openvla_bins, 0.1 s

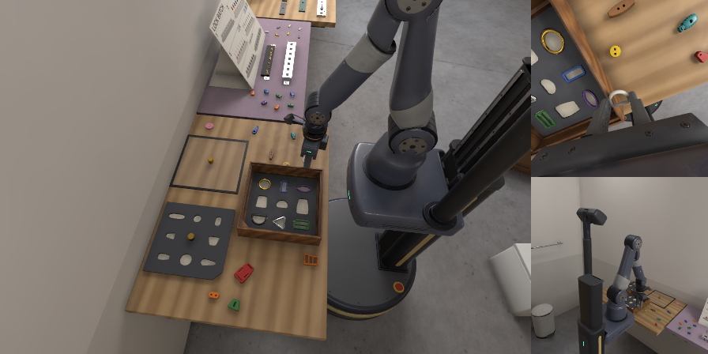R 140 -58 995, -1 56 83, 28 -80 54, 33. Base. Camera 871, 1 -56 -83

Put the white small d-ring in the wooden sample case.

120 138 122 128 147 153 63 128 128 128
